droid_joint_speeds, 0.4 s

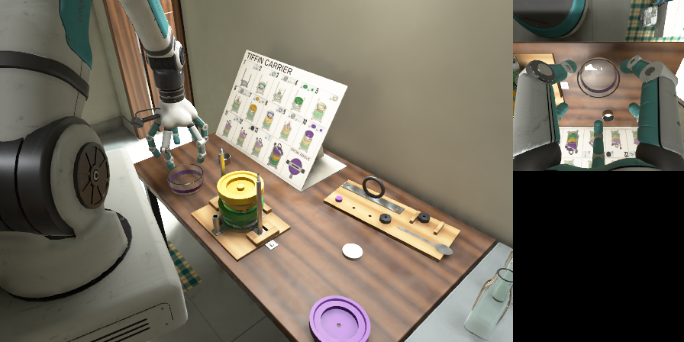R joints -61 38 105 0 38 13, 310 462 879, -1 0 -100, 67 74 -1, 111, tips 0 -63 147, 60 -20 147, 37 51 147, -37 51 147, -60 -20 147. Torso joints 708. Base. Camera 133 -368 1384, 35 74 -57, 89 -45 -3

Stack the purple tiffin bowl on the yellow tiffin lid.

[0.00, 0.05, -0.01, 0.00, -0.04, 0.00, 0.30, 0.000, 0.000, 0.000, 0.000, 0.000, 0.000, 0.000, 0.000, 0.000, 0.000, 0.000, 0.000, 0.000, 0.000, 0.000, 0.000, 0.000, 0.000, 0.000]
